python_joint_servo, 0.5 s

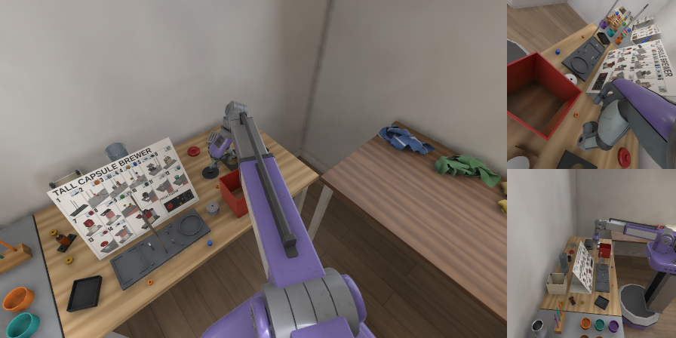R joints 20 86 173 27 -96 -114, 651 -141 158, 5 -15 -99, -7 99 -15, 21, tips 16 20 105, 17 76 105, 7 37 87, -9 31 79, -18 33 71. Torso joints 717. Base. Camera 22 128 894, 55 -36 -75, -55 -84 0
arm.servo_j([0.345, 1.505, 0.173, 0.468, -1.677, -1.996])
arm.gripper.move(0.021)
arm.move_thumb(0.016, 0.020, 0.105)
arm.move_index(0.017, 0.076, 0.105)
arm.move_middle(0.007, 0.037, 0.087)
arm.move_ring(-0.009, 0.031, 0.079)
arm.move_little(-0.018, 0.033, 0.071)
torso.move(0.717)
base.move(0.000, 0.000, 0.000)

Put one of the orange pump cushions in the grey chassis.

arm.servo_j([0.270, 1.418, 0.256, 0.394, -1.911, -2.121])
arm.move_thumb(0.017, 0.021, 0.106)
arm.move_index(0.016, 0.077, 0.105)
arm.move_ring(-0.009, 0.031, 0.078)
